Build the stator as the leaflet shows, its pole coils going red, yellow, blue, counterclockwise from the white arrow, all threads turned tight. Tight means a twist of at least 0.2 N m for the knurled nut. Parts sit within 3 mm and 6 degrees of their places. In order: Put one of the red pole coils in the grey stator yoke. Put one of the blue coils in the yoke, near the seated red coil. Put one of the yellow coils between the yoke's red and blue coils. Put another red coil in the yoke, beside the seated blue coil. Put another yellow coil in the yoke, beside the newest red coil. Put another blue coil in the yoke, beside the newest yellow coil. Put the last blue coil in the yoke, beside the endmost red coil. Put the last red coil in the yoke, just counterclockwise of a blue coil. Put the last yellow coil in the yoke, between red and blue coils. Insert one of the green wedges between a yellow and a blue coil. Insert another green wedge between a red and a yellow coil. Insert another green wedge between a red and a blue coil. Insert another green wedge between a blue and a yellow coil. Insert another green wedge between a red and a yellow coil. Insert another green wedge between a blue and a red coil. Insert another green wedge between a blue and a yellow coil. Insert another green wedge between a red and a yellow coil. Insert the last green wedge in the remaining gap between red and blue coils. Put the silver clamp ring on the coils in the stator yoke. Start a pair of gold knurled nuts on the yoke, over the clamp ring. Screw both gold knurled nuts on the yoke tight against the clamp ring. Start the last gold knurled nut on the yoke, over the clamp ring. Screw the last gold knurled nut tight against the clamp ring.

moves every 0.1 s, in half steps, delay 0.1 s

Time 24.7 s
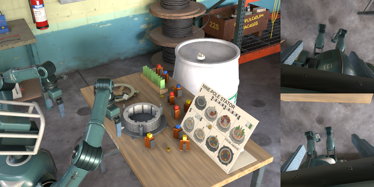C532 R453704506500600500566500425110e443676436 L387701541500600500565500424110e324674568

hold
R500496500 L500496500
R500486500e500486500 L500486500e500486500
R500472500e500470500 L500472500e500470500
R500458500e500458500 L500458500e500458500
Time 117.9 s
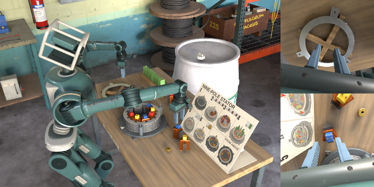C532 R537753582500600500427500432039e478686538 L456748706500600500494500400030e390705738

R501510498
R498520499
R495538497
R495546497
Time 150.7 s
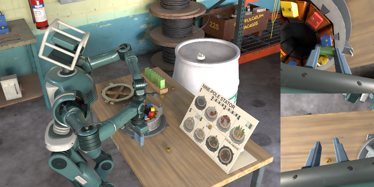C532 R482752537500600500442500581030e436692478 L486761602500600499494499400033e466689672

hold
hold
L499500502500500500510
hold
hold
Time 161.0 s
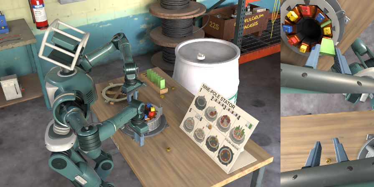C532 R482752537500600500442500581030e436692478 L475738607500600501431501428033e459674678

hold
hold
L499508497
L500516496
L500524496
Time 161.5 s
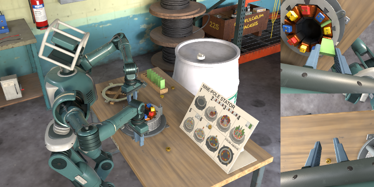C532 R482752537500600500442500581030e436692478 L475738607500600501431501428033e459674679

L501526498
L500524500
L500522500
L500522500
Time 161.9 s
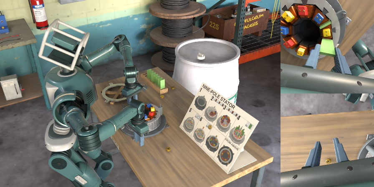C532 R482752537500600500442500581030e436692478 L475743606500600501431501428033e460677678

L500526500497500501500
L500532500
L502538501497500501500
L502540501
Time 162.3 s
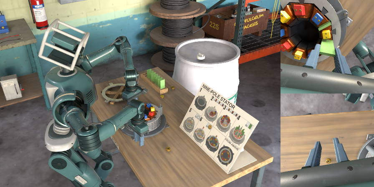C532 R482752537500600500442500581030e436692478 L475749606499600500431500428033e461680678

L500540500
L500536500e506512494
L500530500e505510496
L500524500e504508497
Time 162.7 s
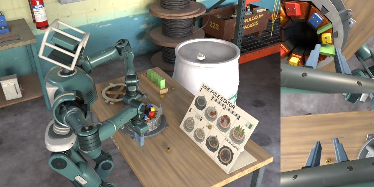C532 R482752537500600500442500581030e436692478 L475757607499600499431499428033e463684678

L500518500
hold
L500502500
hold
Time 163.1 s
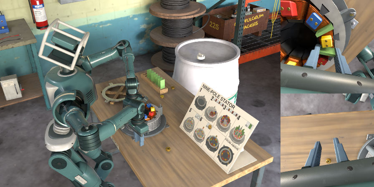C532 R482752537500600500442500581030e436692478 L475761607499600499431499428033e464685677

hold
L500500500499500502510
hold
hold
hold
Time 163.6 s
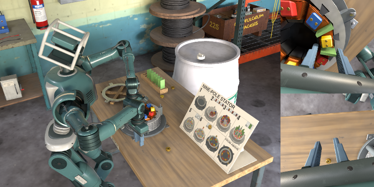C532 R482752537500600500442500581030e436692478 L475761607499600499431498428043e464686678

L500492500
L500474500
L502448508
L505422524501502498500
L511418554501504498507e469460551
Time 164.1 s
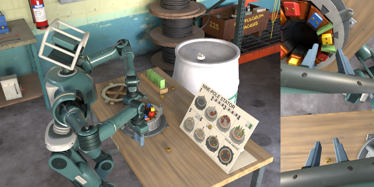C532 R482752537500600500442500581030e436692478 L475756607499600499431498428043e463683679

L518438590500506500500e459474582
L523462618500506500500
L524476628500506500500
L526484629502508501500
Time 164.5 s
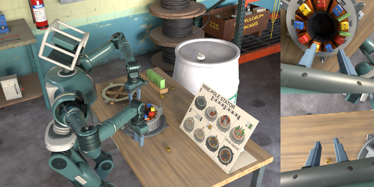C532 R482752537500600500442500581030e436692478 L478743621499600499429499430050e454678695

L526490629502510501500e440516586
L526496629502510501500e438518578
L525498631501510498500e438524571
L525500631501508498500e438524562
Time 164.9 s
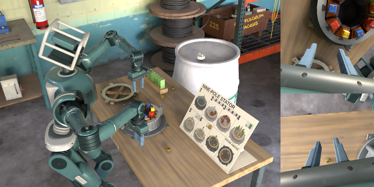C532 R482752537500600500442500581030e436692478 L483740651499600499424498435050e442682713

L526502629501508498500e444526551
L528506630503510499500e449524542
L528508630503510499500e456522533
L528510630503510499500e459520528
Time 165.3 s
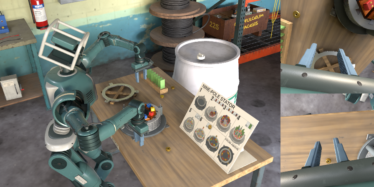C532 R482752537500600500442500581030e436692478 L487740675500600499420499439050e430688725

L526510629501510498500e468518521
L526512629501510498500
L526514629503508499500
L526518629503508499500
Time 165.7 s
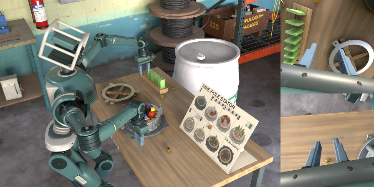C532 R482752537500600500442500581030e436692478 L493743705500600499416499446050e422692730

L526522629501508498500
L526526625501508498500e515508494
L524530612503506499500e522506489
L521530585504504497500
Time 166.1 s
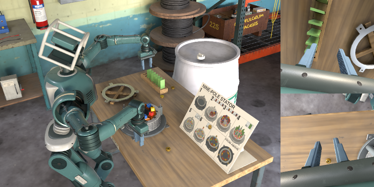C532 R482752537500600500442500581030e436692478 L497747732499600498413499451050e423695730

L515532552
L509524525501502498500
hold
hold
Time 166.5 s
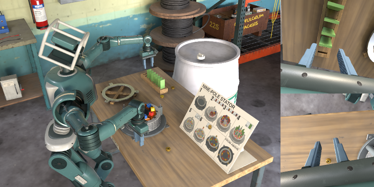C532 R482752537500600500442500581030e436692478 L499753745500600499412499453050e427697728

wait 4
L501500498
hold
hold
hold
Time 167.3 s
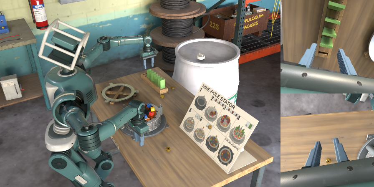C532 R482752537500600500442500581030e436692478 L500754745500600499412500453050e427697728

L500508500
L502518501
L502534501
L502542501
L500538500502502501500
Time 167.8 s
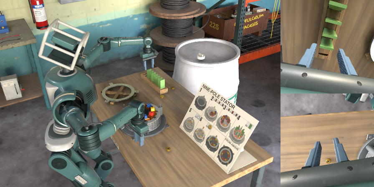C532 R482752537500600500442500581030e436692478 L500757745500600499412500453050e427699728

L499526502
L500512500
hold
hold
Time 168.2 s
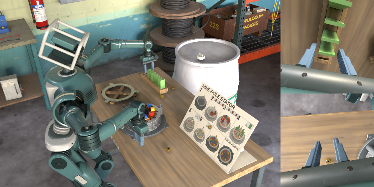C532 R482752537500600500442500581030e436692478 L500763745500600500411500454050e428701728

L500500500500500500479
hold
hold
hold
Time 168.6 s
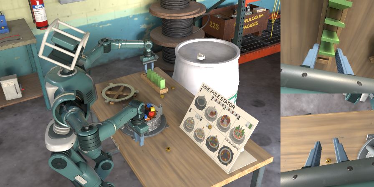C532 R482752537500600500442500581030e436692478 L500763745500600500411500454040e428701728

L500500500500500500493
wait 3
L500484500
L500462500
L500426500e499470497
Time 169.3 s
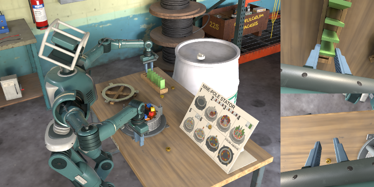C532 R482752537500600500442500581030e436692478 L500762745500600500411500454033e428701728

L500398500e501458494
L500378500e506454490
L499376493e508456486
L490396456500504500500e489462496
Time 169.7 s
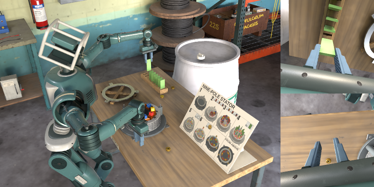C532 R482752537500600500442500581030e436692478 L500740745500600500411500454033e428693727

L478424417500506500500e473472508
L470454389499508502500e468484512
L468474377499508502500e475488509
L468490372499510502500
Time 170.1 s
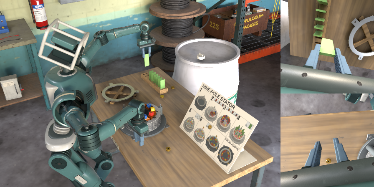C532 R482752537500600500442500581030e436692478 L496725728500600501409500458033e424687728

L466496369497510501500
L466500369497512501500
L466502369497512501500
L468506370498512503500e520482484
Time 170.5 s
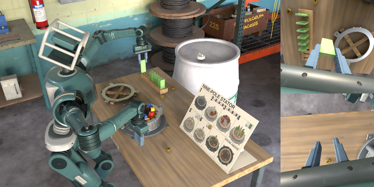C532 R482752537500600500442500581030e436692478 L489724701501600501406501465033e422686728

L468508370499512502500e528478479
L465510370497512501500e534478473
L465512370497512501500e541480468
L465514370499512502500e549478458
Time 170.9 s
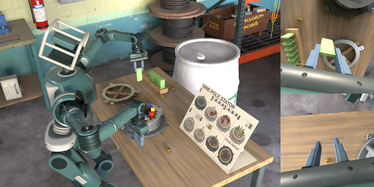C532 R482752537500600500442500581030e436692478 L483725675500600501404501473033e427682724

L468516370499512502500e556476449
L468518370497510501500e558476441
L467518371497510501500e559476432
L465520370497510501500e560478421
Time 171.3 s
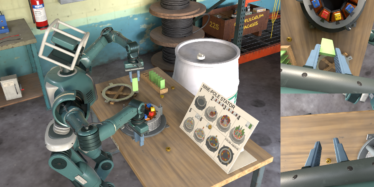C532 R482752537500600500442500581030e436692478 L478727652501600501402501480033e438677714

L466522373497510501500e560482414
L469526384497508501500e553488413
L475530401499506502500e545496420
L484532434499504502500e530504446
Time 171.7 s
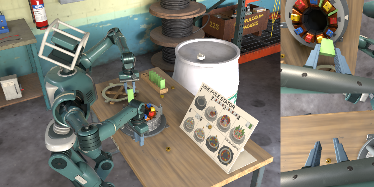C532 R482752537500600500442500581030e436692478 L471732624501600501401501487033e450672697

L493532468
L498522492
hold
hold
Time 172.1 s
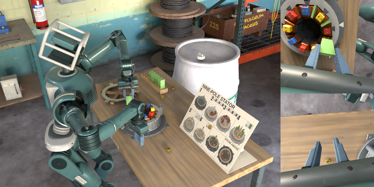C532 R482752537500600500442500581030e436692478 L470737617500600501401500489033e455674689

hold
L498510499500502500500
L497522498
L497530498
L498528499
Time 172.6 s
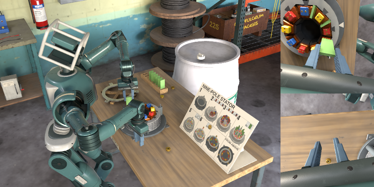C532 R482752537500600500442500581030e436692478 L469740617500600501401500489033e455675689

L500524500
L500522500
L500522500
L500526500499500502500
